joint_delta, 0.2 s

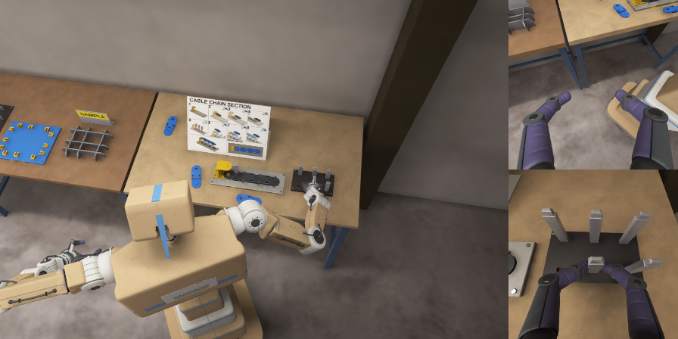R joints -35 40 36 85 -31 -22 148, 262 -684 69, 56 -34 -76, -52 -86 0, 13, tips 0 -13 145, 0 17 146. L joints 4 104 -60 128 4 4 149, 279 361 190, 48 -49 -72, -72 -70 0, 68, tips 0 43 146, 0 -42 147. Torso joints 667. Base. Camera -540 -95 1895, 47 -17 -87, -36 -93 -1

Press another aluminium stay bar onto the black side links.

R485503523535477481524487t500530482i500454468 L500500500500500500500501t500501500i500500500 B500500500
